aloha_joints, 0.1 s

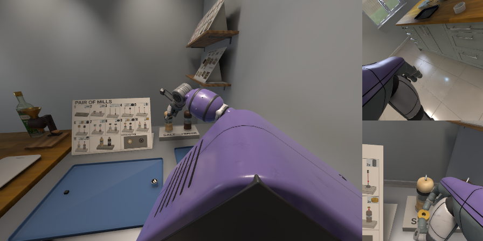R joints -32 73 76 87 57 -68 73, 381 -713 1069, 46 6 -89, 13 -99 -1, 7, tips 18 31 106, 18 63 108, 6 45 65, -10 42 57. L joints 13 66 65 113 81 -108 1, 328 498 1136, 0 0 -100, -100 0 0, 96, tips 15 12 123, 21 -106 124, 4 -106 125, -13 -107 122. Torso joints 436. Base. Head -73 24. Camera 111 -89 1354, 26 -88 -40, -96 -29 0
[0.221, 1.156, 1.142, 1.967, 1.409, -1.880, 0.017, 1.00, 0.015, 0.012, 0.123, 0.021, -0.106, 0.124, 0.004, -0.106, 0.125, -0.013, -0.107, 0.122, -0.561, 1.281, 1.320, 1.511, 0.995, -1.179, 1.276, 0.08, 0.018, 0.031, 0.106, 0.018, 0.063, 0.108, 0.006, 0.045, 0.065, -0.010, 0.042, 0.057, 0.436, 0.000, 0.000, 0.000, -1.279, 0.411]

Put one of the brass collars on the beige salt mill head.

[0.221, 1.157, 1.141, 1.967, 1.409, -1.879, 0.017, 1.00, 0.015, 0.012, 0.123, 0.021, -0.106, 0.124, 0.004, -0.106, 0.125, -0.013, -0.107, 0.122, -0.539, 1.392, 1.305, 1.303, 0.959, -1.185, 1.311, 0.00, 0.018, 0.035, 0.105, 0.019, 0.059, 0.106, 0.006, 0.045, 0.065, -0.010, 0.042, 0.058, 0.436, 0.000, 0.000, 0.000, -1.278, 0.411]
